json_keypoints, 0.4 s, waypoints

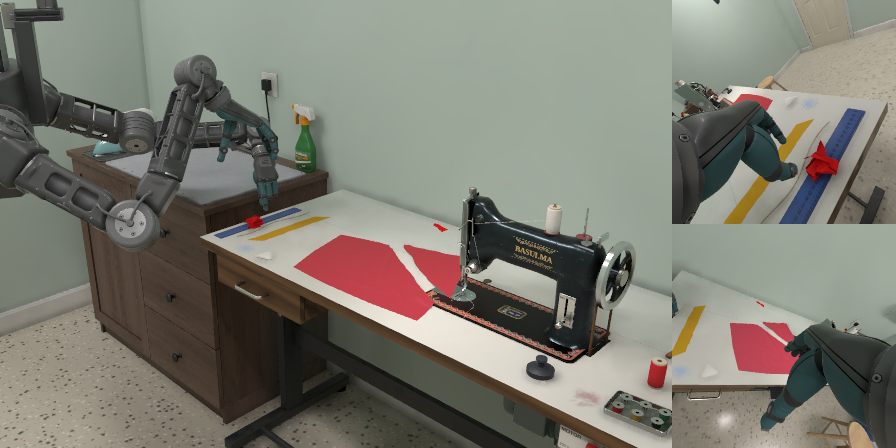R 559 -220 328, 0 0 -100, 100 0 0, 96, tips 15 -12 123, 21 106 124, 4 106 125, -13 107 122. L 660 136 70, 0 -10 -100, 2 99 -10, 21, tips 15 -22 125, 15 -72 126, 6 -43 74, -10 -40 66. Base. Camera 300 -1802 801, 27 89 -38, 96 -29 0
{"right": {"points": [559.2, -219.9, 448.2, 501.1, -220.0, 328.2, 617.1, -220.0, 328.1], "thumb": [15.0, -12.0, 123.1], "index": [21.1, 105.6, 124.2], "middle": [4.0, 106.3, 125.3], "ring": [-12.5, 106.7, 121.6]}, "left": {"points": [660.8, 147.7, 189.6, 660.8, 156.6, 68.1, 659.9, 115.4, 72.2], "thumb": [15.1, -21.6, 124.6], "index": [14.9, -72.4, 125.7], "middle": [6.4, -43.4, 74.2], "ring": [-9.7, -40.0, 66.2]}, "base": [0.0, 0.0, 0.000]}

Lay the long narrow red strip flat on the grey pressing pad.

{"right": {"points": [559.1, -219.8, 448.0, 501.0, -220.0, 328.1, 617.0, -219.9, 328.0], "thumb": [14.9, -12.0, 123.1]}, "left": {"points": [653.5, 148.0, 189.9, 652.4, 151.6, 69.0, 660.1, 121.5, 72.0], "thumb": [15.1, -28.6, 124.6], "index": [14.9, -65.4, 125.7], "middle": [6.4, -43.5, 74.4], "ring": [-9.7, -40.0, 65.9]}, "base": [0.0, 0.1, 0.000]}
